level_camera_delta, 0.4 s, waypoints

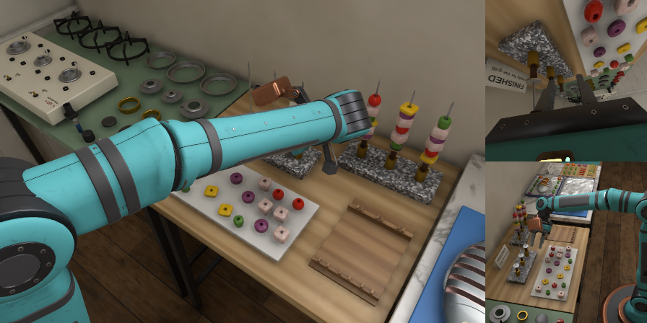R 62 621 636, -44 76 48, -74 0 -67, 40. Camera 737, -4 73 69, 100 6 0

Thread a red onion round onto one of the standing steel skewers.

R433512492451491451500
